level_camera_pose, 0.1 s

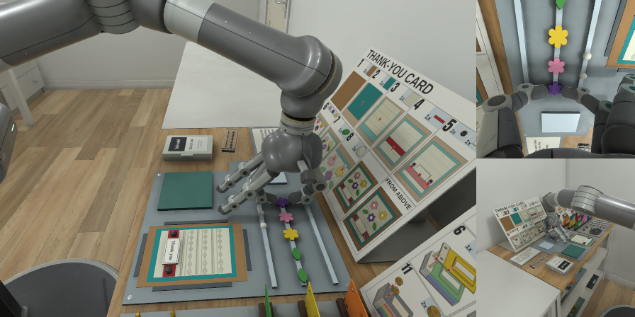R 100 423 450, -4 100 -1, -100 -4 -8, 22, tips 0 -26 158, 30 122 160, 0 20 160, -30 124 157. Base. Camera 436, 1 57 82, 100 -2 0
R525606362496600499400496492022t500500500i500500500m500500500r500500500 B500500500

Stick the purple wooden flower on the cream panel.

R525606362496600499400496492017t500503500i500503498m500498500
